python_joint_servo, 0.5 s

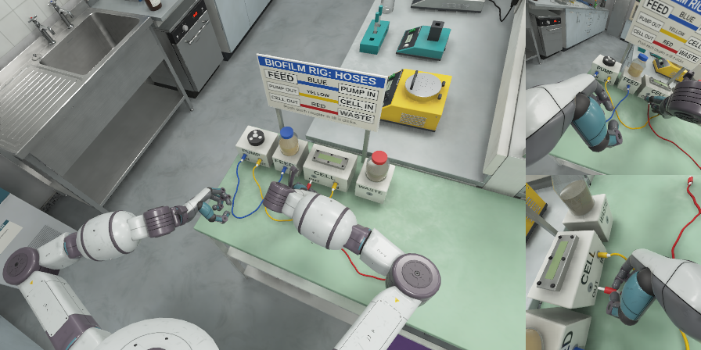R joints 117 37 -87 107 -127 100 11, 825 -125 45, 69 23 -69, -19 -86 -48, 0, tips 24 42 133, 27 69 136, 9 56 79. L joints 121 69 -82 135 -119 51 -69, 643 110 165, 9 -75 -66, -96 -24 14, 12, tips 24 -35 133, 26 -81 135, 9 -54 93. Torso joints 329. Base. Camera 235 -300 1153, 48 28 -83, 24 -95 -18
right.servo_j([2.048, 0.643, -1.517, 1.863, -2.223, 1.739, 0.185])
right.gripper.move(0.000)
right.move_thumb(0.024, 0.042, 0.133)
right.move_index(0.027, 0.069, 0.136)
right.move_middle(0.009, 0.056, 0.079)
left.servo_j([2.111, 1.209, -1.435, 2.358, -2.073, 0.893, -1.213])
left.gripper.move(0.012)
left.move_thumb(0.024, -0.035, 0.133)
left.move_index(0.026, -0.081, 0.135)
left.move_middle(0.009, -0.054, 0.093)
torso.move(0.329)
base.move(0.000, 0.000, 0.000)

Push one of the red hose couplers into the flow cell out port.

right.servo_j([2.044, 0.637, -1.517, 1.851, -2.224, 1.737, 0.190])
right.move_thumb(0.025, 0.049, 0.130)
right.move_index(0.028, 0.062, 0.132)
right.move_middle(0.009, 0.057, 0.078)
left.servo_j([2.110, 1.210, -1.435, 2.357, -2.072, 0.890, -1.214])
left.gripper.move(0.013)
